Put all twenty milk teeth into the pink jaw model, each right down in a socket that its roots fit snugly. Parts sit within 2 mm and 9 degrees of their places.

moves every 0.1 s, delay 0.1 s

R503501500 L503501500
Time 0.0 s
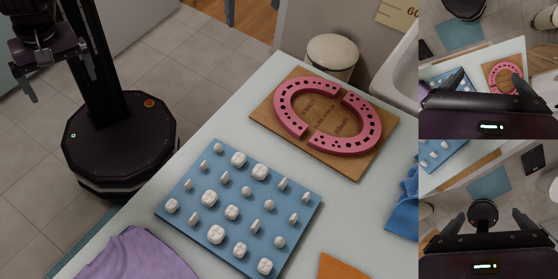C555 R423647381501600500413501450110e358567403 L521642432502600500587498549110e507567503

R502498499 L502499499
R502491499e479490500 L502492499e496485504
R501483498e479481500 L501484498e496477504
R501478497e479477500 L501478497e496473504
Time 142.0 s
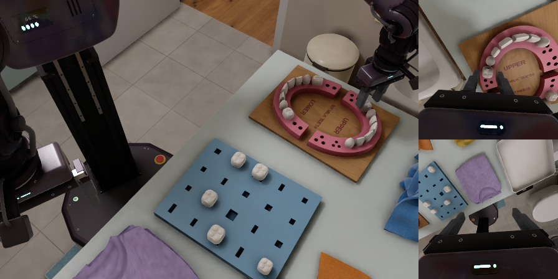C555 R442629303501600500413501450110e376549325 L598693411501600500409501459042e543598446

L482491469500510500500
L475497460500511500500
L471502454500512501500
L470504452501513501500
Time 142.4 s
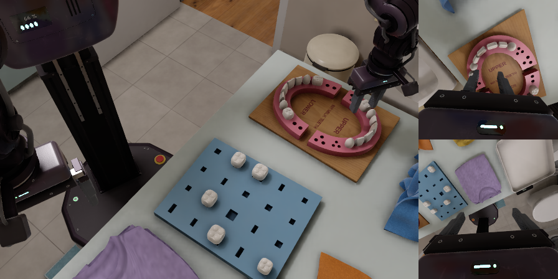C555 R442629303501600500413501450110e376549325 L588687399501600500404501472042e543596446

L470504453501513501500e501491489
L469504452500512501500e500490485
L468505452500512501500e499491480
L468505453500513501500
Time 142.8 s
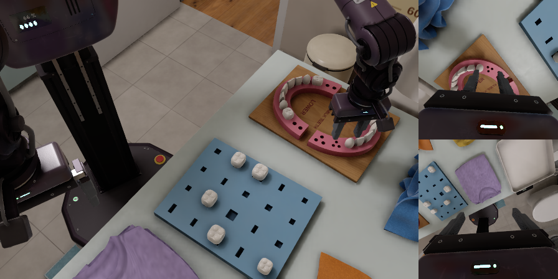C555 R442629302501600500413501450110e376549324 L574688377501600500400501491042e544594435

L468505453500513501500
L468506452500513501500
L468506451500513500500
L469507452500513500500
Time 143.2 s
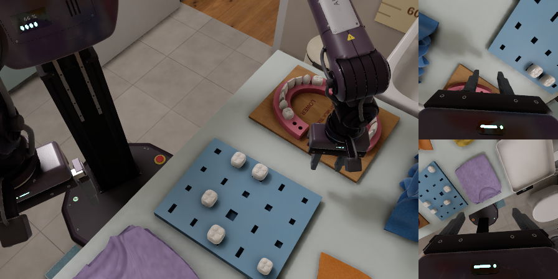C555 R442629303501600500413501450110e376549325 L559689357500600501401500512042e542594420

L469508452500513501500
L469507451499513501500
L469507452499513500500
L468507452500512500500
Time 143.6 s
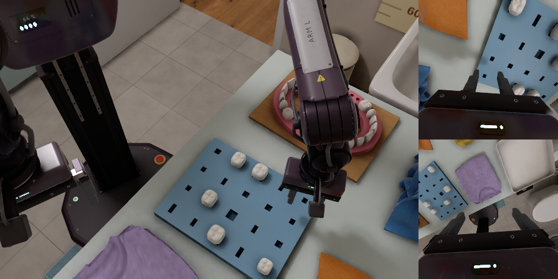C555 R442629303501600500413501450110e376549325 L544691336500600500405500532042e534596401

L469507452500512500500
L472507456500512500500
L477506463500511500500
L485505473500507500500
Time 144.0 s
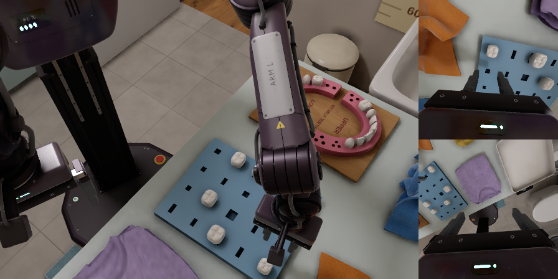C555 R442629302501600500413501450110e376549325 L530693315500600500413500549042e520600382

L492504481500504501500
L498504490500502501500
hold
hold
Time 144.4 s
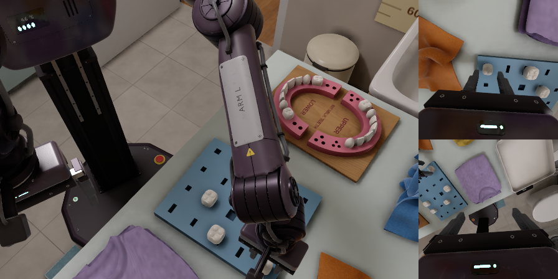C555 R442629303501600500413501450110e377549325 L524694308500600500417500556042e510603375

L504510496
L503516495500500500500
L502520496
L502520497
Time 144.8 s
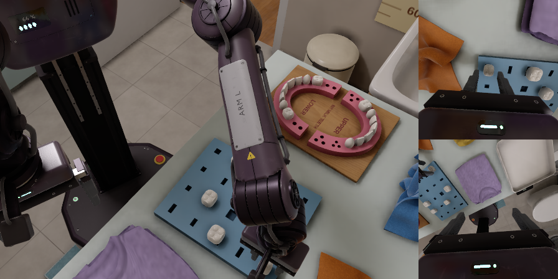C555 R442629303501600500413501450110e377549325 L525696307500600500417500556042e509605374

L502516497
L502512497
L504508496
hold
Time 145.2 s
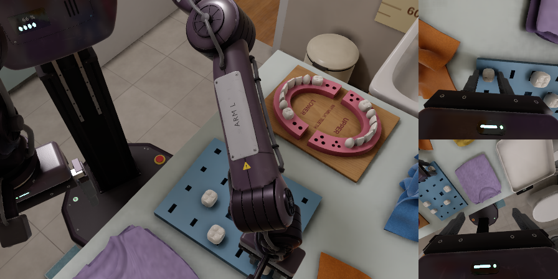C555 R442629303501600500413501450110e376549325 L524702308500600500417500556042e507609374

L503504496
hold
L503504496500500500460
L503504496500500500460
